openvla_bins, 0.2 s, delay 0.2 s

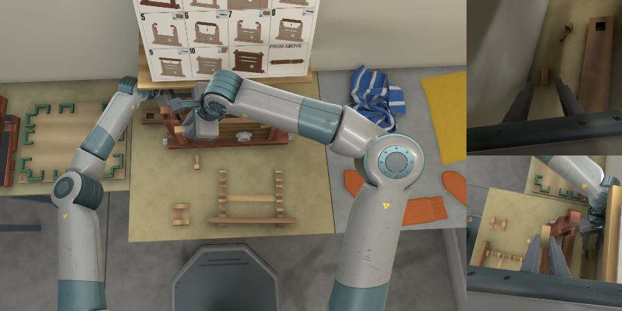R -127 -73 854, -42 21 88, -7 -98 20, 17. L -161 -251 1140, 52 -20 83, 37 93 -1, 49. Base. Camera 1110, 0 -23 -97

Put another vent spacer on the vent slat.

128 125 129 127 128 128 0 128 128 128 128 128 128 97 128 128 128
